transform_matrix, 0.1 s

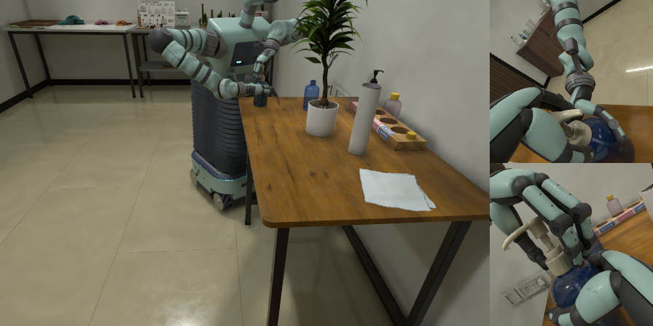R 420 -108 805, -48 85 -21, 87 50 0, 46, tips 13 14 104, 17 79 106, 4 66 105. L 432 -127 855, 0 0 -100, -34 94 0, 42, tips 13 -12 104, 20 -66 105, 6 -67 105. Base. Camera 1446 -952 1180, -70 52 -49, 58 81 2
right matrix: -0.107 0.868 -0.485 0.420 0.179 0.496 0.849 -0.108 0.978 0.004 -0.209 0.805; gripper: 0.046; thumb: 0.013 0.014 0.104; index: 0.017 0.079 0.106; middle: 0.004 0.066 0.105
left matrix: -0.939 -0.343 0.002 0.432 -0.343 0.939 -0.002 -0.127 -0.001 -0.002 -1.000 0.855; gripper: 0.042; thumb: 0.013 -0.012 0.104; index: 0.020 -0.066 0.105; middle: 0.006 -0.067 0.105
base: 0.000 0.000 0.000

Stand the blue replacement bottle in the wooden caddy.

right matrix: -0.107 0.869 -0.484 0.420 0.180 0.495 0.850 -0.109 0.978 0.004 -0.210 0.804; gripper: 0.000; thumb: 0.017 0.057 0.085; index: 0.017 0.045 0.102; middle: 0.004 0.048 0.099
left matrix: -0.940 -0.343 0.002 0.432 -0.343 0.940 -0.002 -0.127 -0.001 -0.002 -1.000 0.854; thumb: 0.012 -0.012 0.104; index: 0.021 -0.066 0.105
